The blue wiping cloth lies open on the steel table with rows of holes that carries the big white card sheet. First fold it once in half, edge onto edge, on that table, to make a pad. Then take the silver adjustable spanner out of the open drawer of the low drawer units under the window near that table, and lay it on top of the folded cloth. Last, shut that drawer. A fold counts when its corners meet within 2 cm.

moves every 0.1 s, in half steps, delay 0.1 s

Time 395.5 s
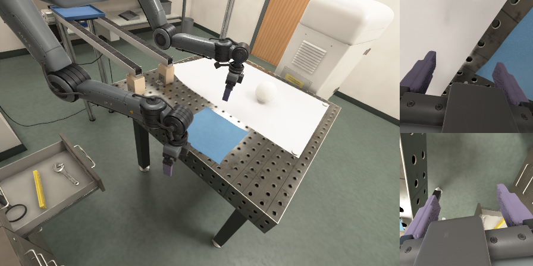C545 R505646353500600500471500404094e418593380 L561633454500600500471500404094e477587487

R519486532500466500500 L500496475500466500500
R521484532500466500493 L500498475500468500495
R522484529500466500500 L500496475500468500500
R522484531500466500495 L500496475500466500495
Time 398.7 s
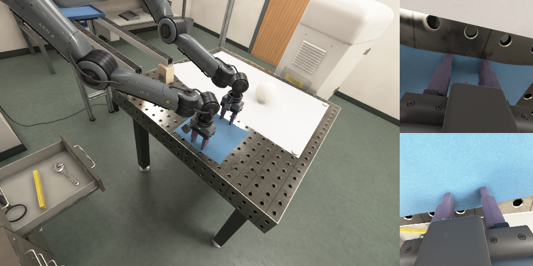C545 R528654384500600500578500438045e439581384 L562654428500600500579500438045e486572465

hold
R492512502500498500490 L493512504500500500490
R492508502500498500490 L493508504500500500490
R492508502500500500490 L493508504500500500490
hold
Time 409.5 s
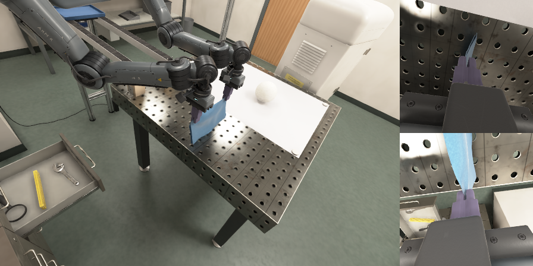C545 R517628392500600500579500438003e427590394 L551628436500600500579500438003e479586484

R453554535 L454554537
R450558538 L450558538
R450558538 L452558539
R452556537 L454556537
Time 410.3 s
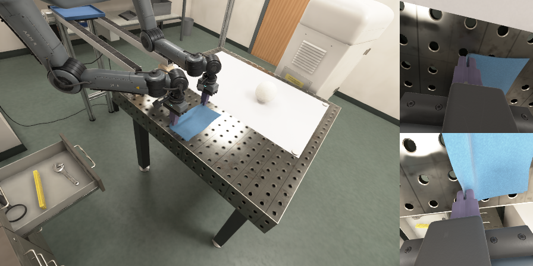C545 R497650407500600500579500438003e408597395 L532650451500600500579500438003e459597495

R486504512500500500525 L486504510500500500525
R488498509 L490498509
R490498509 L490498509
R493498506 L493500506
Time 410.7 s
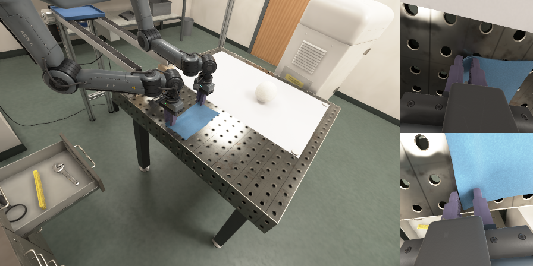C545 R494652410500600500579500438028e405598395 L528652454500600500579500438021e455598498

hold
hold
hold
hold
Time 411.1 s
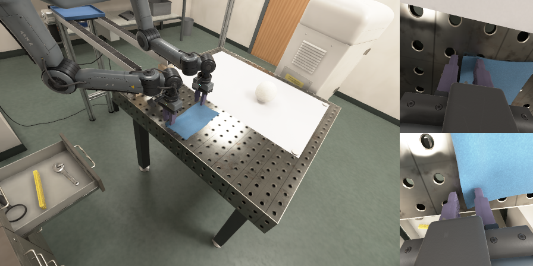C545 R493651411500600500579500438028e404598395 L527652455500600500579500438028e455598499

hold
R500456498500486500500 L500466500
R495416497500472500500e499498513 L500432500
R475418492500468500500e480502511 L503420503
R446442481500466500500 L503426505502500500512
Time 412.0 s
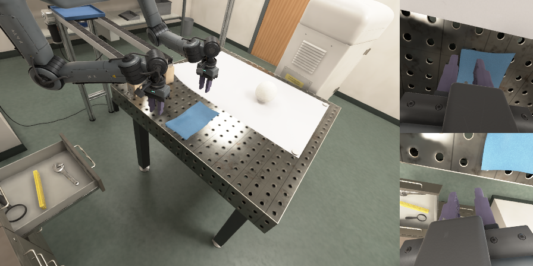C545 R474634404500600501596500472028e383600400 L533633461506600505579498439032e467594513

R402504465500470502500 L549482554511498487500
R401508468500470502500 L547482554511498487500
R401516469500468500500 L547478556511498487500
R404522471500468500503 L545476555511498487500
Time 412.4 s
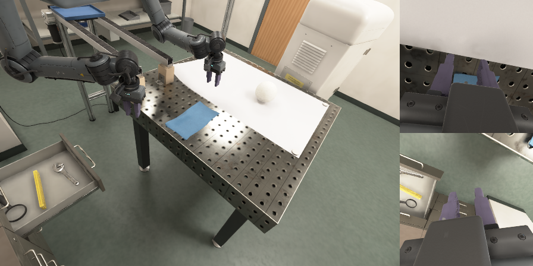C545 R455635397500600501600500492028e367597403 L543629472514598512580496440040e470592518

R405528475498468500500 L545474555511498487500
R406534481498470500504 L543472555513498486500
R407540483500470500500 L542470553513498486500
R408546486500468500500 L540468552511498487500
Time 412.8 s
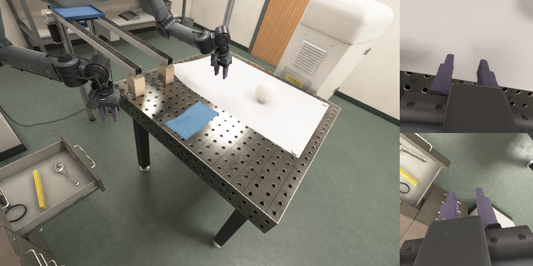C545 R431643391500600500598500520032e340585405 L554623486525594523580493440040e475587527

R411552492500468500500 L540466552511498487500
R414556493500470500505 L540464552511498487500
R418556494500472500500 L538462550509500487500
R420558496500472500500e461442347 L535462549509500487500
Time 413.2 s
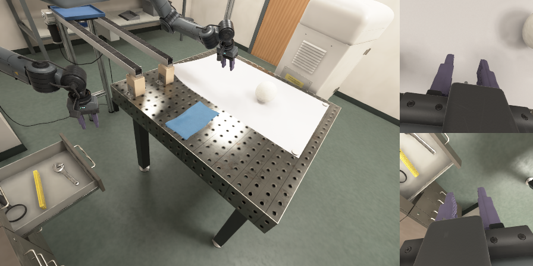C545 R413653390500600500592500540037e327577394 L562616496533590530580490441040e478583532

R418560496500472500500 L535462549511498487500
R415560499500470500504 L536458551511498487500
R416558495500470500500e504456418 L534454551511498487500
R416558495500470500500 L531454550512498489500
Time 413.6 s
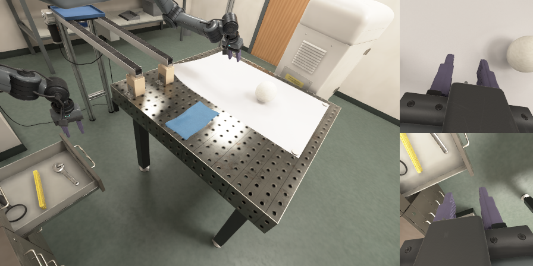C545 R393668389500600500578500562041e323562358 L571606509542583538579487441040e481577540

R413560498502470500500 L531454550512498489500
R416560495500470500504 L531452548511498487500
R416558495500470500500 L528450546511498487500
R421556498500472500500 L524452545512498489500
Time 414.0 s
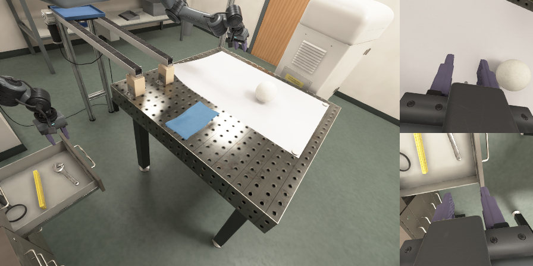C545 R376679388500600500564500577045e324559353 L577597518548576544579485441040e483573544

R450536498500482500500 L516468529
R484512500 L506488509501500498500
Re495500505
hold
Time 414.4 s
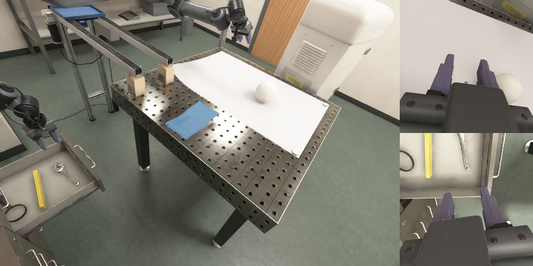C545 R365688387500600500553500585045e324559352 L581589524551571549579484441040e484569548

hold
L500500500
R501506498 L500508500
R500520500e500520500 L498520500e500518500
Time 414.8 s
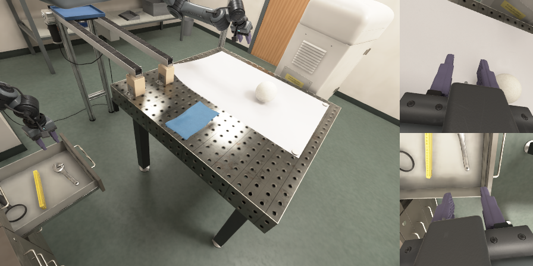C545 R365687387500600500553500585045e324559353 L580589524552571549579483441040e484569548

R500534500e500536500 L500534500e502534501
R500544500e500544500 L500544500e500544500
R500552500e501548506 L500552500e498546499
R500548500e501546504 L500550500e498544499
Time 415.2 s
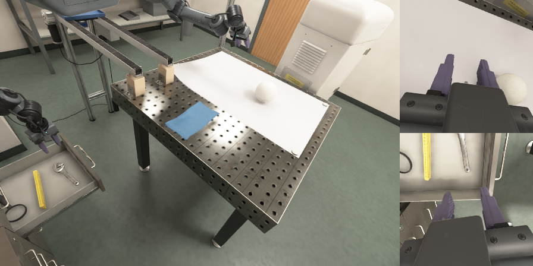C545 R365695387500600500553500585045e324566353 L580597524552571549579483441040e484576548

R500542500e500542500 L500542500e500540500
R500540500e500540498 L500538500e500540500
R500540500e500540500 L500540500e500540500
R500538500e500540500 L500540500e500540500
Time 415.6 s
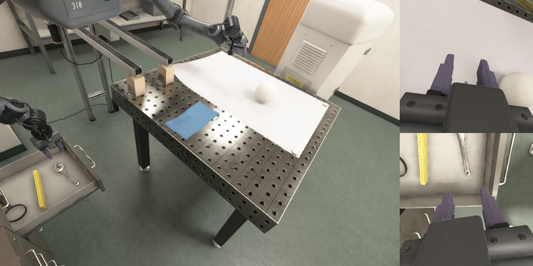C545 R365705387500600500553500585045e324576354 L580607524551571549579483441040e484585547

R500538500e500540500 L500540500e500540500
R500538500e500540500 L500538500e500540500
R500534500e499536496 L500532500e502536501
R500520500e499526494 L500520500e503528503
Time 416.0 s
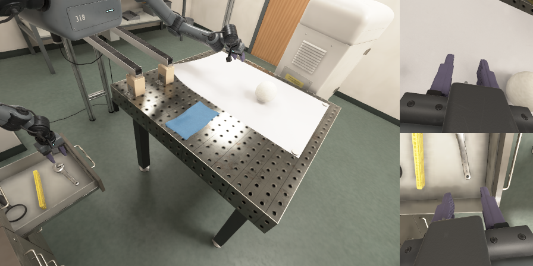C545 R365715387500600500553500585045e324587354 L580617524551571549579483441040e484596548

hold
hold
hold
hold
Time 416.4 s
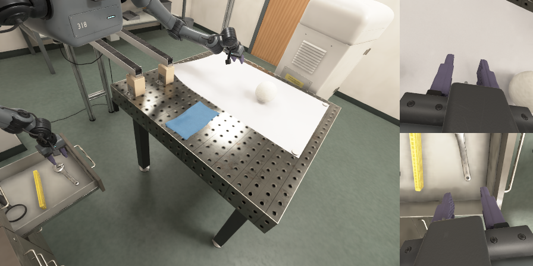C545 R365716387500600500553500585045e324588353 L580618524552571549579483441040e484598548

hold
R484536508
R468572519
R463584524
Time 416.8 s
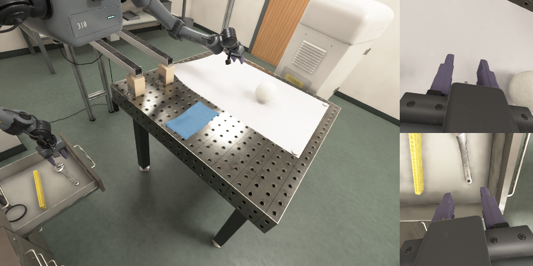C545 R362722388500600500553500585045e324590355 L580619524552571548579483441040e484598548

R466584521
R476584512
R487584505
R495584503
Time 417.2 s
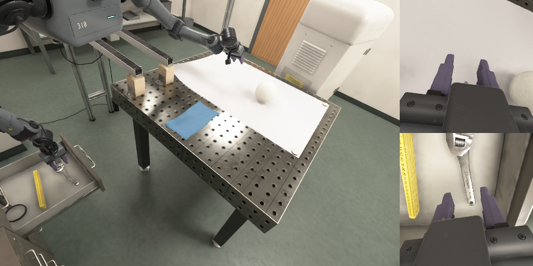C545 R356741392500600500553500585045e328602366 L580619524552571549579483441040e484598548

R499576502
R500546502
hold
R497500497
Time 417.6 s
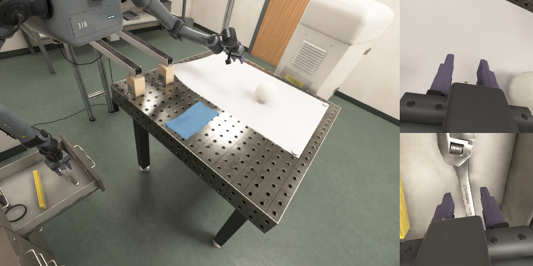C545 R356754393500600500553500585045e338612374 L581618525552571549579483441040e484598548

hold
R500504500
R500524500
R500544500
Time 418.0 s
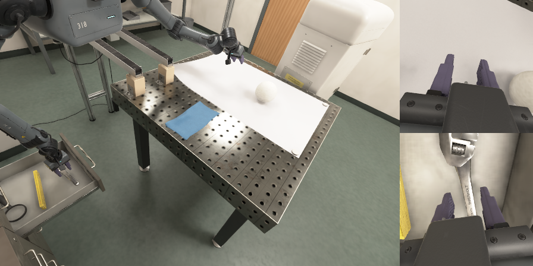C545 R355755393500600500553500585045e338612374 L580619524551571549579483441040e484598548

R502544501
R502534501
R500518500
R498506499
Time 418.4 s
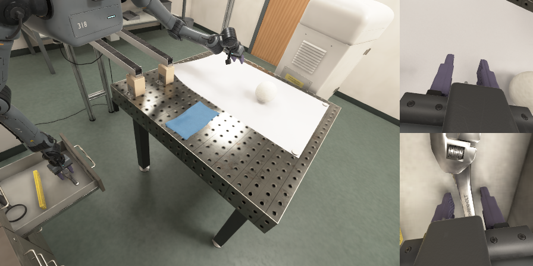C545 R356764393500600500553500585045e347619380 L580618525552571549579483441040e484598548

hold
R500500500500500500460
R500500500500500500460
R500500500500500500460
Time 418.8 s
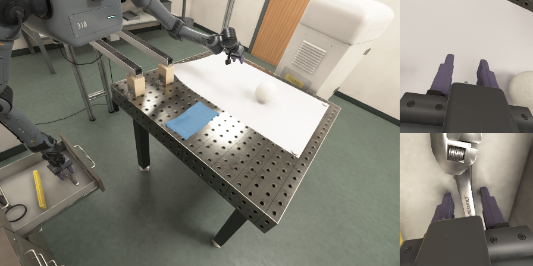C545 R355764393500600500553500585045e348620380 L580619524552571549579483441040e484598548

hold
hold
R500500500498500500462
hold
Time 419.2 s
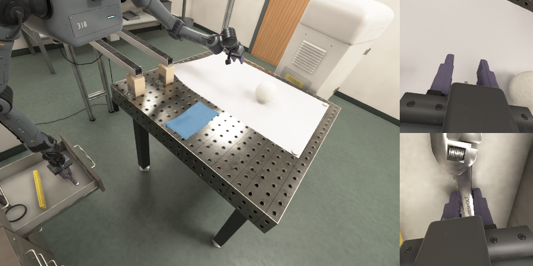C545 R355764393500600500553500585021e348620380 L580619524551571549579483441040e484598548

hold
R500498500
R498486499
R497468495e458474480
R492438494e433452463
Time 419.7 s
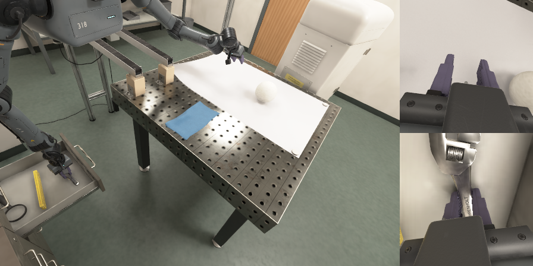C545 R356763393500600500553500585021e347619380 L580618525552571549579483441040e484598548

R492410494e423434448
R494398493e427426442
R497398495502500500500e441428445
R497400495
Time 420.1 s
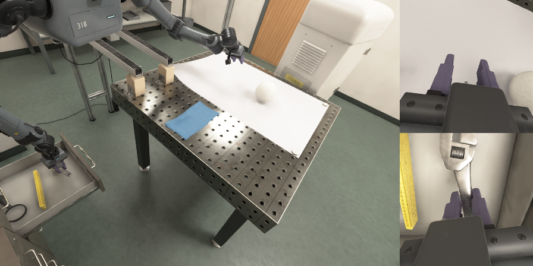C545 R354745391500600499553500585021e331605369 L580619524551571549579483441040e484598548

R497406497
R498444499
R498482500
hold
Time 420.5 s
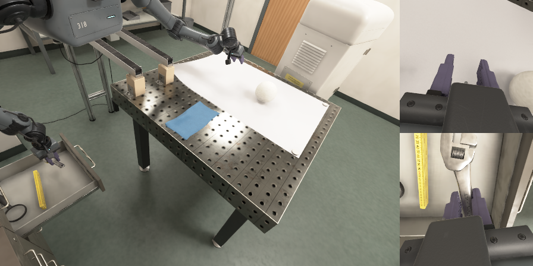C545 R353727390500600500553500585021e323592359 L580619524551571549579483441040e484598548

R500500502
hold
hold
R500500498
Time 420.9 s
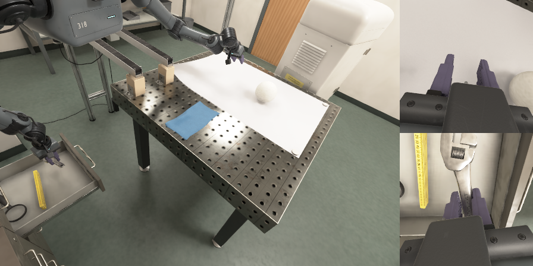C545 R354727390500600500553500585021e323592359 L580618524552571549579483441040e484598548

R498500499
hold
hold
hold
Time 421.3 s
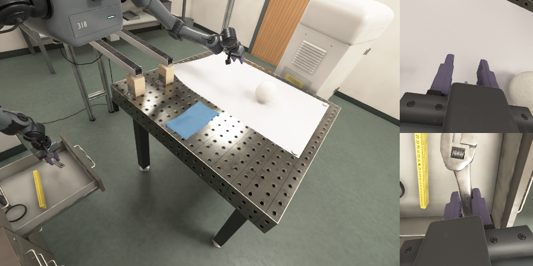C545 R353727390500600500553500585021e323592359 L580618524552571549579483441040e484598548

hold
R501536506
R503572512
R506584515
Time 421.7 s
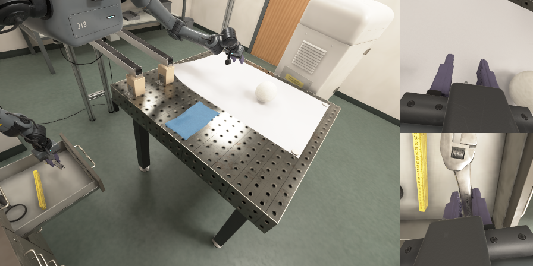C545 R353735391500600500553500585021e326598364 L580619524551571549579483441040e484598548

R503578514
R503558505
R502538500
R501528498
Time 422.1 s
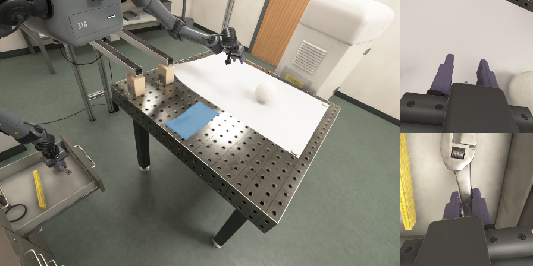C545 R354748393500600500553500585021e332607371 L580618525552571549579483441040e484598548

R501528498
R504528499
R506528499
R504528499
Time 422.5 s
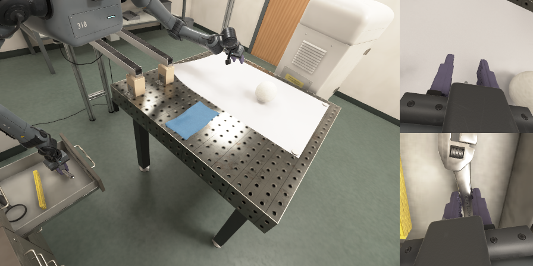C545 R355755393500600500553500585021e338612374 L580619524552571549579483441040e484598548

R501528498
R501528498
R501528498500500500524
R502516500
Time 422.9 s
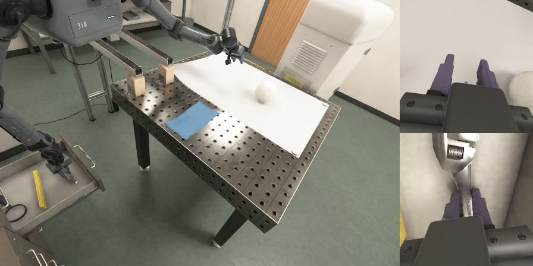C545 R355762392500600500553500585021e346618379 L580619524552571549579483441040e484598548

hold
hold
hold
hold
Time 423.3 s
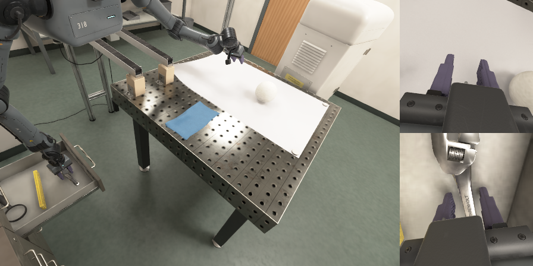C545 R356763392500600500553500585045e346619379 L580619524552571549579483441040e484598548

hold
hold
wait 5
R487504507500498500500
R477506514
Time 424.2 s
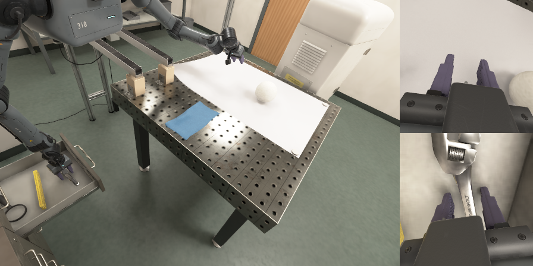C545 R356763392500600500553500585045e346619379 L580619524552571549579483441040e484598548

R481508513 L500500500
R489510507
hold
hold
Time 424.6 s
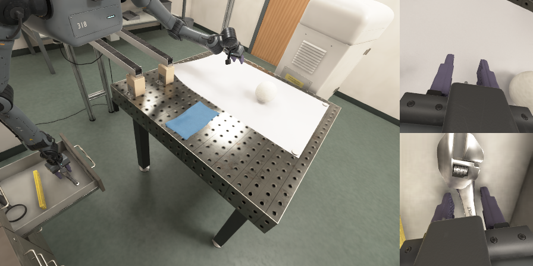C545 R351764395500600500552500585045e348620382 L580619524551571549579484441040e484598548

R502504500500500500460
R502504500500500500460
R502504500500500500460
hold
R502504500500500500460
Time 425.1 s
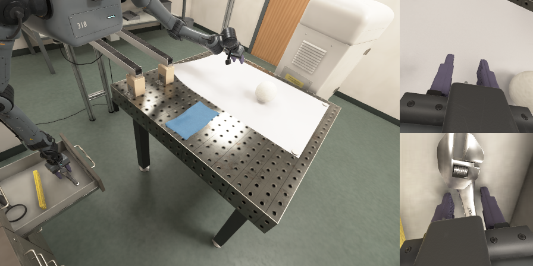C545 R351764395500600500552500585042e348620382 L580619524551571549579483441040e484598548

R503504503500500500473
R503502503
R502490501
R502470500e459476484
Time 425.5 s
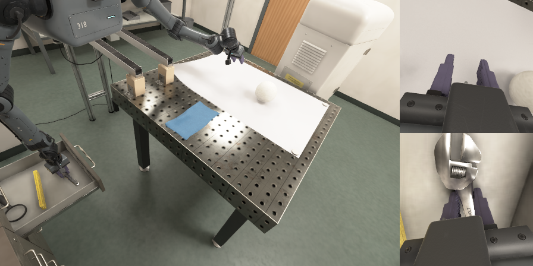C545 R351764394500600500552500585025e347619381 L580619524551571549579483441040e484598548

R494438493
R491410490
R494396491
R499396494
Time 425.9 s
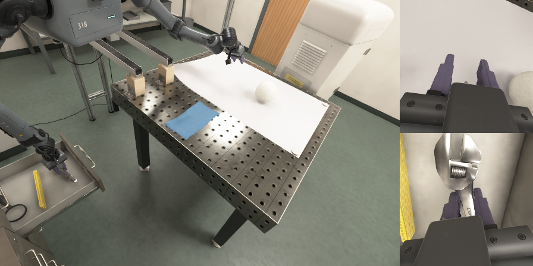C545 R351752393500600500552500585025e334610374 L580618524551571549579483441040e484598548

R501400496
R499408496
R497442497
hold
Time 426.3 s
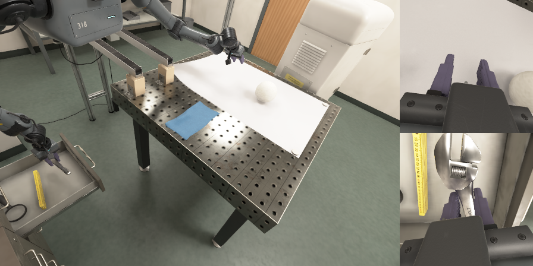C545 R350729392500600500552500585025e324594361 L580618524551571549579483441040e484598548

hold
R503500503
R506494499
R534472489500492500500e500490484
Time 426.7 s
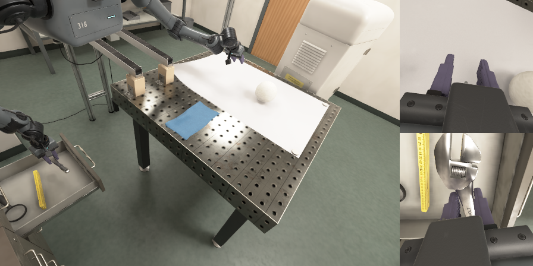C545 R350727392500600500552500585025e323592360 L581618524552571549579483441040e484598548

R567448481500484500500
R583436479500480500500
R587436478500480500500
R584438481500482500500
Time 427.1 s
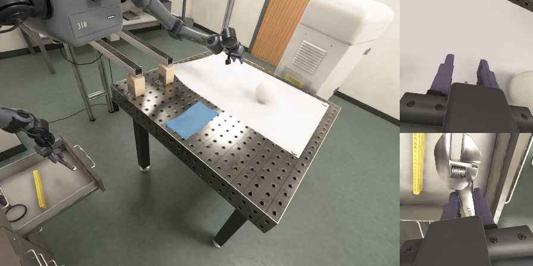C545 R363718389500600500543500590025e324589353 L580619524552571549579483441040e484598548

R582438481500482500500
R584436481500480500500e519492468
R584436481500480500500
R584438481500482500500
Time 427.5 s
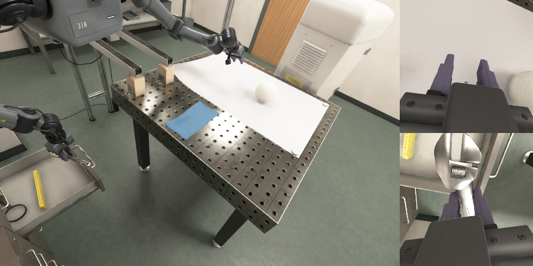C545 R384702384500600500527500596025e330587343 L580618524552571549579483441040e484598548

R584440481502482500500
R580440482502482500500
R574444483500482500500e552546493
R572446484500484502500e583554477
